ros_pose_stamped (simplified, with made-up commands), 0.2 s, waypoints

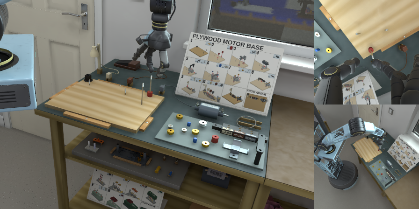R 630 319 142, 0 2 -100, -23 97 2, 36, tips 0 -31 176, 30 124 157, 0 28 178, -30 124 157. Base. Camera 207 -774 615, 33 81 -48, 94 -33 8
pose: {position: {x: 0.6296, y: 0.3191, z: 0.1421}, orientation: {x: -0.116, y: 0.993, z: 0.010, w: 0.000}}
gripper: {position: 0.0363}
thumb: {thumb_x: 0.0000, thumb_y: -0.0312, thumb_z: 0.1761}
index: {index_x: 0.0303, index_y: 0.1243, index_z: 0.1571}
middle: {middle_x: 0.0000, middle_y: 0.0284, middle_z: 0.1780}
ring: {ring_x: -0.0303, ring_y: 0.1244, ring_z: 0.1571}
base: {forward: 0.0000, left: 0.0000, turn_left: 0.000}

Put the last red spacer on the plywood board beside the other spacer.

pose: {position: {x: 0.6621, y: 0.2254, z: 0.1266}, orientation: {x: -0.121, y: 0.993, z: -0.001, w: 0.000}}
gripper: {position: 0.0357}
thumb: {thumb_x: 0.0000, thumb_y: -0.0315, thumb_z: 0.1762}
index: {index_x: 0.0303, index_y: 0.1252, index_z: 0.1567}
middle: {middle_x: 0.0000, middle_y: 0.0298, middle_z: 0.1781}
ring: {ring_x: -0.0303, ring_y: 0.1241, ring_z: 0.1576}
base: {forward: -0.0001, left: 0.0000, turn_left: 0.000}
